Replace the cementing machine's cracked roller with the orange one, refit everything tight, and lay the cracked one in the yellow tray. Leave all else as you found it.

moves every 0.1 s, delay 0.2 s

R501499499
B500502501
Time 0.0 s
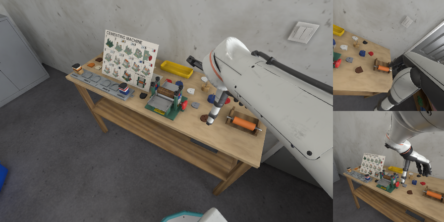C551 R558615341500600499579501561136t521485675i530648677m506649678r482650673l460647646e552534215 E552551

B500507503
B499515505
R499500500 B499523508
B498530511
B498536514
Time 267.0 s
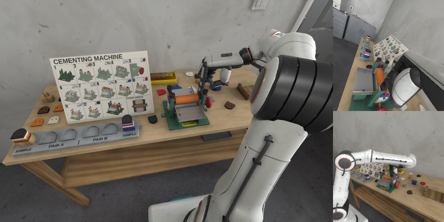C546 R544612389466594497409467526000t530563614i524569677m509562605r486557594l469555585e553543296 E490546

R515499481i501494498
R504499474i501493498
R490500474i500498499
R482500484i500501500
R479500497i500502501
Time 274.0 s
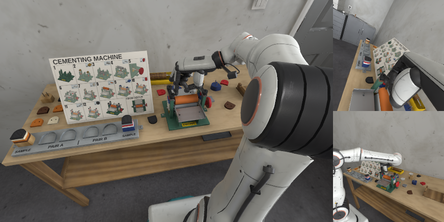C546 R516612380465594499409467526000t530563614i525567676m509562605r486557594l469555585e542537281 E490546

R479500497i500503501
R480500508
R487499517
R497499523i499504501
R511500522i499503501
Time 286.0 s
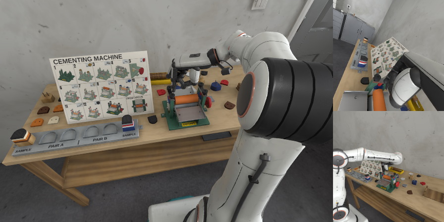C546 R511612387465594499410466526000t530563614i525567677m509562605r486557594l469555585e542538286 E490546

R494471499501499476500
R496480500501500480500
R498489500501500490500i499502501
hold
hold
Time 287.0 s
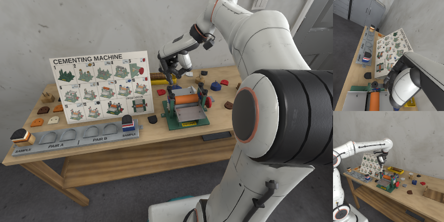C546 R509600385499600500403499525000t530563615i524569677m509562605r486557594l469555585e538537278 E490546

Rt494428532i509554495m501581551
Rt497451508i508536494m502559523
Rt499477498m502533502
Rt499492499i502505499m501513500l501501500
hold
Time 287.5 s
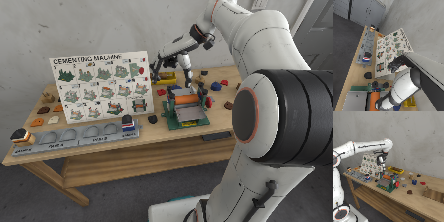C546 R509599385499600500403499525126t522492677i532644678m508636678r486557594l469555585e538537278 E490546

hold
Rt500504501i500499500m499500500
R500500498500499500500t500510502i500494501m500494500
R501500498500497501500t500515501i500490500m500488500
R501499498500495501500t500512500i501494499m500488500
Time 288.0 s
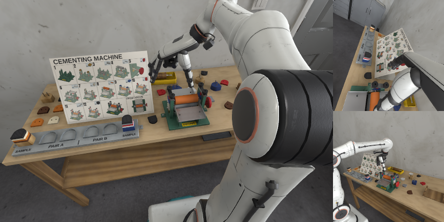C546 R509599385499600500403499525136t521486676i533646678m509649678r486557594l470556585e538537278 E490546

R501499498501495501500t500509499i501496498m500488500
R501500497500494501500t500510500i500494499m500488500
R501500497500494501500t500513500i500490500m500488500
R501500497500493501500t500513500i500489500m500488500
R501499496500492501500t500510500i500489500m500488500
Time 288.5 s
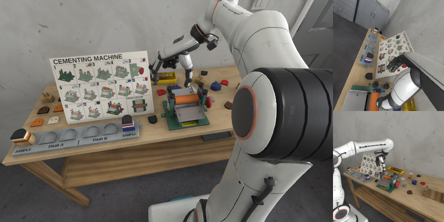C546 R509600384497600500401497517105t522505677i534633678m509630678r486557594l470556585e538537280 E490546

R502500496500492501500t500509500i500489500m500488500
R502500496500492501500t500509500i500489500m500488500
R501500496499491501500t500509500i500488500m500488500
R501501496499491502500t500509500i500488500m500488500
R501502496499491502500t500509500i500487500m500489500
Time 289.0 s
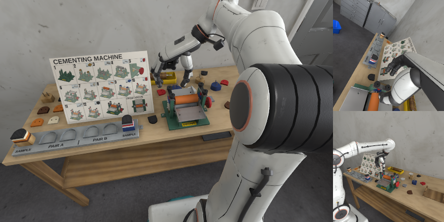C546 R509600382495600501400495502069t522522677i534614678m509611678r486557594l470556585e539538283 E490546

R502503496499491501500t500509500i500489500m500494500
R501504496500491501500t500503500i500494500m500496500
R501505496499492501500t500503500i500497500
R501506496499492501500t500502499i500497499m500498499
R501508497499493501500t500510498i499494499m500495498r500500497l500500497
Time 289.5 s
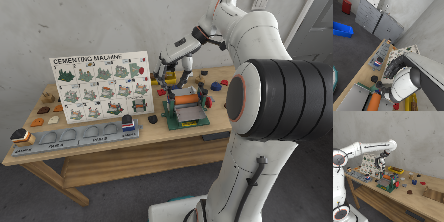C546 R510601380492600500401492485040t522535677i534596678m509596678r486557594l470556585e539539287 E490546

R501509497499494501500t500502500i500499500m500499500r500500499l501500500
R500508498499496501500t500506499i500498499m500497499r500500498l501500499
R500507498500497500500t500497501i500503500m500503501r500500502l500500502
R501507498500498500500t500497501l500500501
R501507499500499500500i500503501
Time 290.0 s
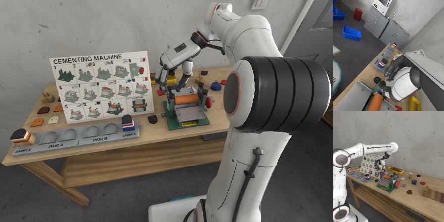C546 R510605379490599497404490474031t522540676i533592678m509593677r486557592l470556584e539540291 E490546

R501506499500499500500
R500505499
R500504499
R500504499
R500504499
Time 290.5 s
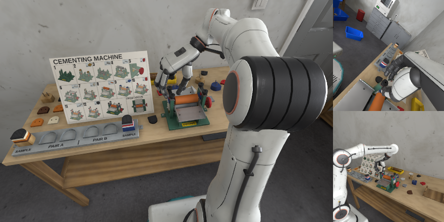C546 R510609378490599497405490471036t521538677i533595678m509595678r486557594l470556584e539540292 E490546

R501503499
R501502499
hold
hold
hold
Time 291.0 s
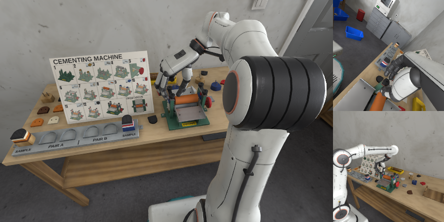C546 R510612378490599497405490471036t521538677i533595678m509595678r486557594l470556584e539540292 E490546

Rt500506500i500495500m500495500
hold
Rt500506500i500495500m500495500
Rt500505500i500495500m500495500
Rt500505500i500495500m500495500
Rt500501500i500495500m500495500
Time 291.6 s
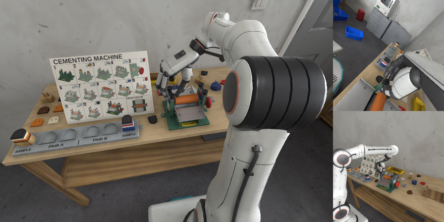C546 R510612378490599497405490471024t522544677i533590678m509590678r486557594l470556584e539540292 E490546

Rt500499500i500495500m500495500
Ri500499500m500498500
Rt500510498i500497499m500498499r500500499l501500499
Rt501517495i499495497m500495497r500500496l501500496
Rt502522493i498491497m500492496
Rt502520494r500500496l501501496
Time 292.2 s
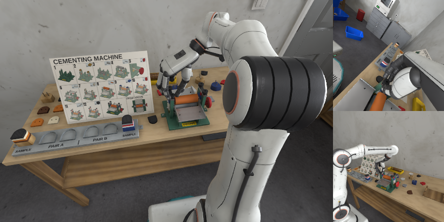C546 R510611378490599497405490471018t521545677i534585678m509584678r486557594l470556584e539540292 E490546

R499499499500510500500r500500496l501501496
R499499498500528500500r500500496
R500499498500541500500r500501496l500501497
R500499498501545501500r500501496l500501497
R500499498502545501500
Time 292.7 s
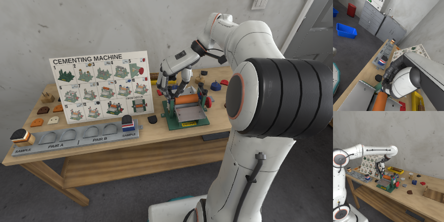C546 R510612378490600498401490489015t522548677i533584678m509584677r486557587l470557578e539538286 E490546

R499499498502540500500r500501496l500501497
R499499498502535500500
R499499499502532500500
R499499499502529499500r499502498l500501499
R499499499502525499500
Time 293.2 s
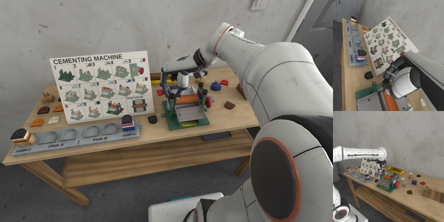C546 R510612378491600503421491561015t522548677i533584678m509584677r486558581l469558573e537536258 E490546

R500499499501522500500
R500499500501522500500r500502499
R500499500501522499500
R500499500501521499500
R500500500501520499500
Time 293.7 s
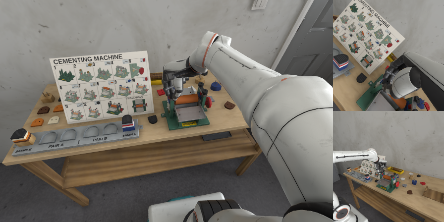C546 R510612378494600506458492590015t520548677i533584678m509584678r486560580l469559572e539538244 E490546

R500499500501520499500
R500499501500520500500t505519494m499491496
R500500501500521500500
R501500500500523499500
R501499501500525499500t507519494
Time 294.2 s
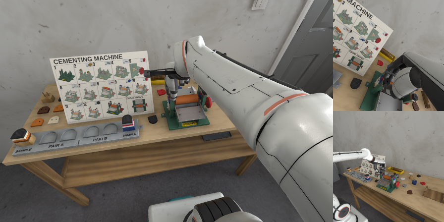C546 R510612378498600508494492599015t519548676i534584678m509585678r486561579l469559572e544539240 E490546

R501499501499527500500
R501499501499531500500
R501499501499538499500t509519494m499490496
R500499502499544499500
R500499502499546499500t511519495i498491497m500494498
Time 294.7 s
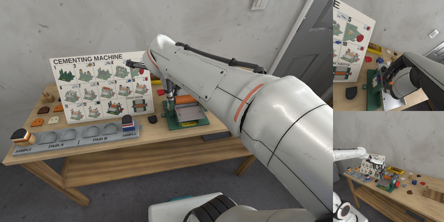C546 R510612378502600508541492591015t517548676i534584678m509584677r486561579l469559572e546538249 E490546

R501500502498547499500
R501500502498548499500
R501500501497547500500t512520494m500492496
R501501502498546500500
R501501503498544500500t516520494m500495498
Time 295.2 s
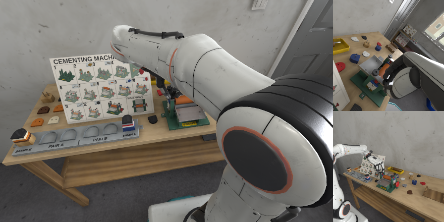C546 R510612378508600503597492521013t516548676i534583678m509582677r486561579l469559572e528538280 E490546

R501501503498534500500
R501501502498517501500
Rm499492496
hold
hold
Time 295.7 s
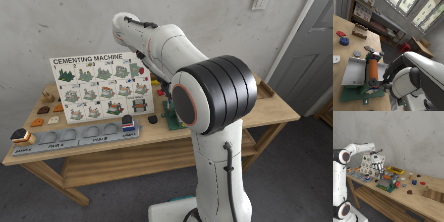C546 R509611378508600497594492467014t520548676i534583678m509584678r486561579l469559572e521543295 E490546

R502502499t506510497i499496498m500495498
Rt500499500i500500501m501500500
Ri500501500m500501500
Rt501499500i500502500m500502500
R502501499t501499500i500502499m500502500
R501497499499499500500t501498500i500503500m500503500
R501485499500495500500t502493500i500509500m500508500r500498505l501497503
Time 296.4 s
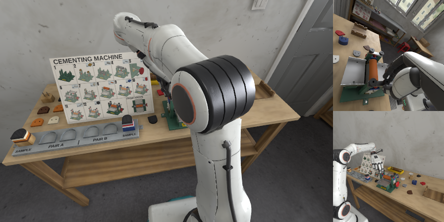C546 R510612378508600497594492467018t519545677i534584678m509586677r486561579l469559572e521543296 E490546

R501474500500489500500t502491499i499509500m500508500l500498504
R501479500500478501500t501494500r500498510l501497508
R500492502500468501500t501499500r500498507l500500505
R500499503501462501500r499500505l501500503
R500499503501459501500r500500503l501500502
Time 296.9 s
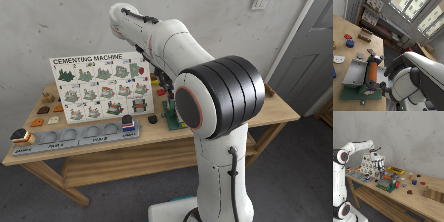C546 R510604379508600497598492484036t521537676i534594678m509595677r486559585l469557577e523541291 E490546

R499498503501457502500r500500503l500500502
R499499503501454502500l500500502
R500499504501454502500r500499502l500500502
R500499504501454503500
R500499504502455503500
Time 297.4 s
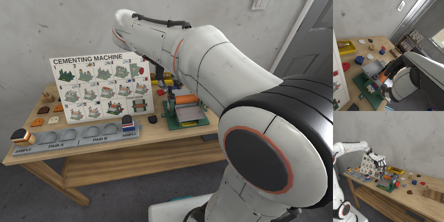C546 R509605382506600501581495558036t521538676i533595678m509595677r486558592l469556582e535536269 E490546

R500498503502462502500l501499501
R500498502502468502500
R500499503501471502500
R501499503501473502500
R501499503501475501500
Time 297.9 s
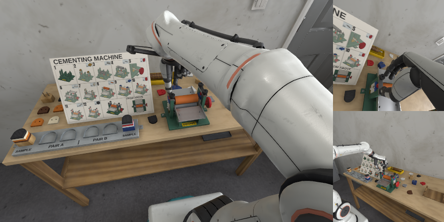C546 R508605384501600502519497598036t521538676i533595678m509595677r486557594l470555584e542537252 E490546

R501499503501476501500
R501499503501476502500
R501499504500475502500
R500500504500475501500
R500500504500475501500
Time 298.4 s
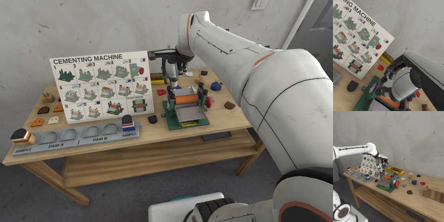C546 R508604386499600503471497596036t521538676i533595678m509595677r486557594l470555584e540537251 E490546

R500499504500474501500
R500499504499471501500
R499500504499468501500
R499501505499465500500
R500500505499461500500
